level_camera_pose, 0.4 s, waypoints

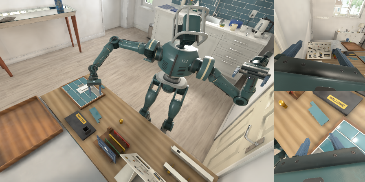R -259 857 800, 13 79 -60, -98 0 -21, 66. L 581 388 529, -71 7 -70, -68 18 71, 110. Base. Camera 936, 7 70 71, 100 -9 0
R435714450513579440402500479066 L645597382429507430432518571110 B500500500

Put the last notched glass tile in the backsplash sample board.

R442723416536581453421501439066
